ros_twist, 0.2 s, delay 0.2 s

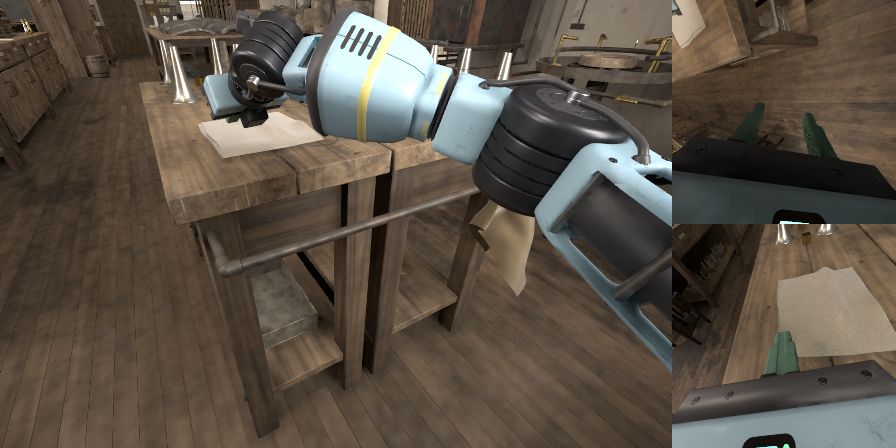R 854 -162 931, 86 10 -51, 12 -99 2, 0. L 522 88 1002, 52 -8 -85, -75 43 -50, 54. Camera 268 -43 1079, 73 -41 -55, -49 -87 0

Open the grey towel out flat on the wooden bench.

right_twist: {linear: {x: 0.039, y: 0.007, z: -0.067}, angular: {x: 0.02, y: -0.03, z: -0.01}}
right_gripper: {position: 0.000}
left_twist: {linear: {x: 0.046, y: -0.006, z: -0.026}, angular: {x: -1.01, y: -0.23, z: 0.95}}
left_gripper: {position: 0.054}
